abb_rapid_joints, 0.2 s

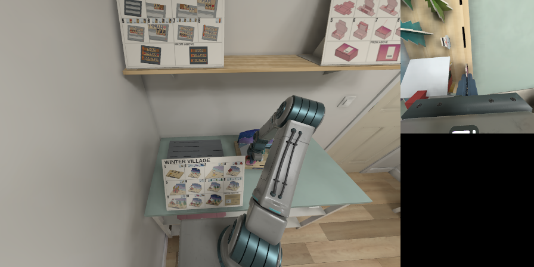R joints 33 46 9 106 -14 29 -99, 511 -217 72, 0 -1 -100, -100 8 0, 2. Torso joints 594. Base. Head -3 43. Camera 6 146 810, 73 -4 -68, -5 -100 0
MoveAbsJ [32.7,45.8,9.2,105.8,-13.9,29.2,-99.3], vmax, fine, tool0;
g_MoveTo 1.7;
Set_torso [593.6];
Set_base [0.0,0.0,0.0];
Set_head [-2.8,43.0];

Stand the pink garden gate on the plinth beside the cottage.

MoveAbsJ [32.5,46.5,9.0,105.7,-14.1,28.5,-99.1], vmax, fine, tool0;
g_MoveTo 0.0;
